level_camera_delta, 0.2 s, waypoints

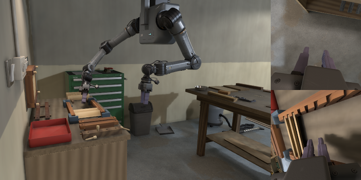R -380 392 1479, 0 78 -63, -32 60 74, 14. L 62 332 1273, -8 99 -7, -39 4 92, 35. Base. Camera 458, 0 20 98, 100 -2 0

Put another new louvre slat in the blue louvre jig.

R462497597523500509504 L500500500 B500500500
